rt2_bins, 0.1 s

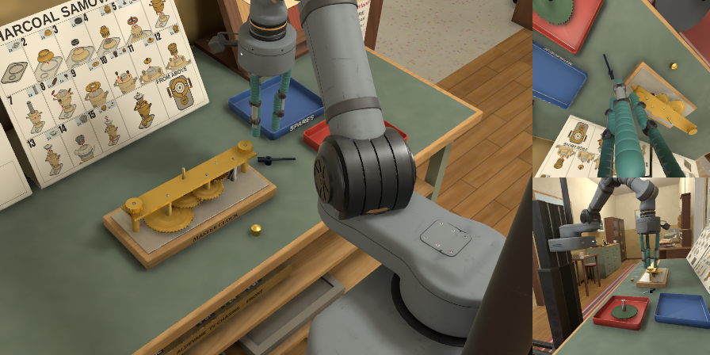R 598 -201 122, 0 -1 -100, -97 23 0, 34. Base. Camera -181 618 1017, 50 -54 -67, -70 -71 5

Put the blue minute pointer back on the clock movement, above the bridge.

0 129 123 117 128 127 169 188 128 128 128
